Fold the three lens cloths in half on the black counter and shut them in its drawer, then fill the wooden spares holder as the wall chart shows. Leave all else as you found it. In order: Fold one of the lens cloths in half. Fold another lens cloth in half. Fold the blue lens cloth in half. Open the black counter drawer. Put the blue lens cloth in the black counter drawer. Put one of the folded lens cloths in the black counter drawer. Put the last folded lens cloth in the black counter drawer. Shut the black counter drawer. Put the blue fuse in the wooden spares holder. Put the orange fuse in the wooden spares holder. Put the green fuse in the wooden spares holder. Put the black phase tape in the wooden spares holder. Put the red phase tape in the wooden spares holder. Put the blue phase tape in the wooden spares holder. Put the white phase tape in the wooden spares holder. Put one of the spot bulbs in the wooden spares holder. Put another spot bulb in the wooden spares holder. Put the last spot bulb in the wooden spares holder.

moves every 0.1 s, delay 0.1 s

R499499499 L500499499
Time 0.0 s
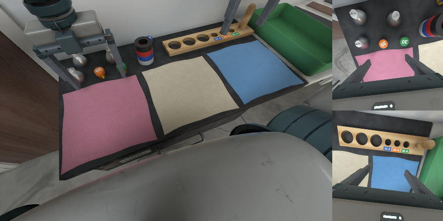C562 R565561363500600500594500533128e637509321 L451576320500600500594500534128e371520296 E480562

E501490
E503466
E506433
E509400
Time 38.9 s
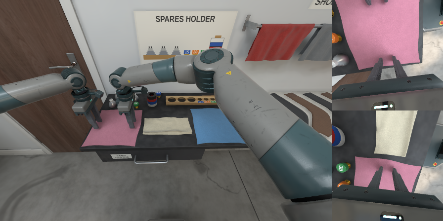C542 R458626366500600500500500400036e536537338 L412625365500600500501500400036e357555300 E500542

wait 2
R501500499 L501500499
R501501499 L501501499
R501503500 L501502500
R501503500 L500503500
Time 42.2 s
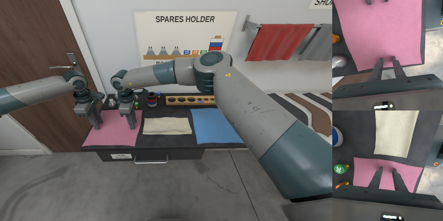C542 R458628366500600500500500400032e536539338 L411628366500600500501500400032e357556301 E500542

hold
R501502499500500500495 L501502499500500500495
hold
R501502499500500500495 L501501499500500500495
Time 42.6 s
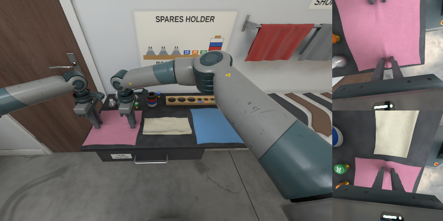C542 R458628366500600500500500400023e536539338 L411628366500600500501500400023e357556301 E500542

hold
R501502499500500500495 L500502499500500500495
hold
R501502499500500500495 L500502499500500500495
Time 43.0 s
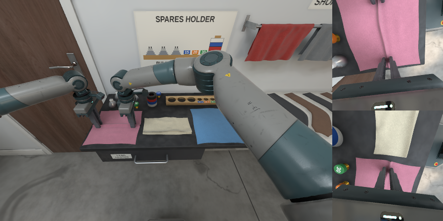C542 R458628366500600500500500400015e536539338 L411628366500600500501500400014e357556301 E500542

hold
R501503499500500500497 L500502499500500500497
hold
R501502500500500500497 L500502498500500500497
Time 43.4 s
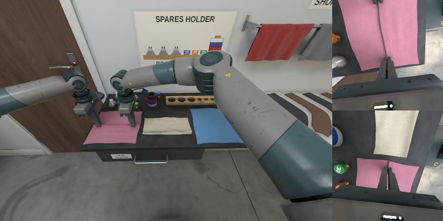C542 R458628366500600500500500400005e536539338 L411628366500600501501501400003e357556301 E500542

hold
hold
L501503499499500500504
hold
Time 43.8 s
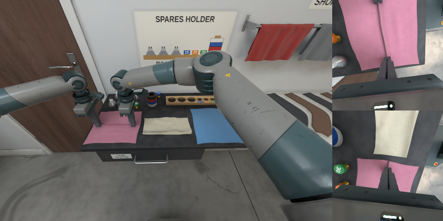C542 R458628366500600500500500400002e536539338 L411628366500600501501501400002e357556300 E500542

R501502500500500500504
L500502498
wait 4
R501500499 L500499499
R501496500 L500496499
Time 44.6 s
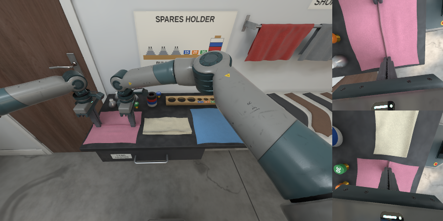C542 R458628366500600499500499400002e535539338 L411628366501600500501500400002e357556301 E500542

R501488500 L501488499
R501480500501500500500 L501480499500500501500
R501473500 L501473500
R501472500 L501471500
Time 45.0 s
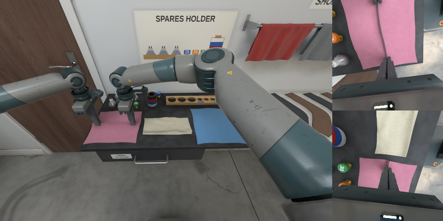C542 R458624366500600500500500400002e536537338 L412624366500600500501500400002e357555300 E500542

R501472501500499500500 L501472501
R501473502 L501473502
R501474504 L501474504
R501474506 L501475506
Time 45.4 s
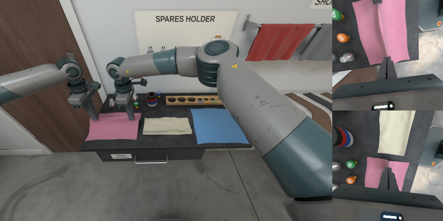C542 R458615367500600500501500400002e537532337 L412615367500600500500500400002e357552301 E500542

R501475509 L501475510500500501500
R501476513 L501476514
R501478517 L501477518
R501478520 L501478521
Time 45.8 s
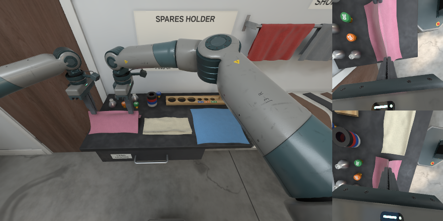C542 R458607371500600500501500400002e536528336 L412607371500600500500500400002e359548304 E500542

R501480521501500500500 L500480521e514489515
R501482521 L500482521
R501487516 L500486517
R501491511 L501491512
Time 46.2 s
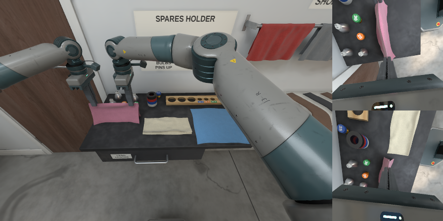C542 R458600378500600500501500400002e532527335 L411600378500600499500499400002e364545308 E500542

R501495506 L501495506
L501497502
hold
hold
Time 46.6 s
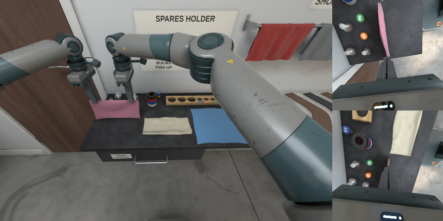C542 R458599381500600500501500400002e530527334 L411599380499600500500500400002e366543310 E500542

hold
hold
hold
hold
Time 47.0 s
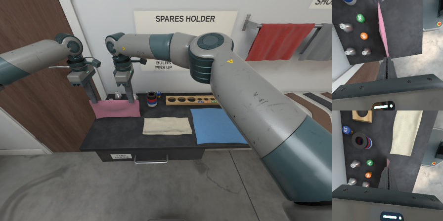C542 R458599381500600501501501400002e530527334 L411599380499600500500500400002e366543310 E500542

hold
hold
hold
hold
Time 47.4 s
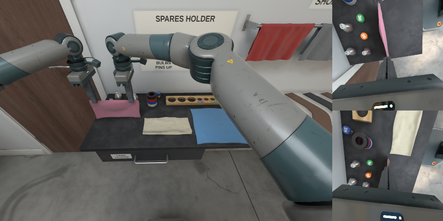C542 R458599381500600501501501400002e530527334 L411599380499600500500500400002e366543310 E500542

hold
hold
hold
hold
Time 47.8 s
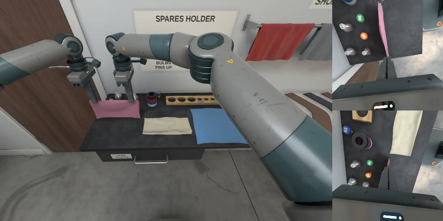C542 R458599381500600501501501400002e530527334 L411599380499600500500500400002e366543310 E500542

hold
hold
hold
hold
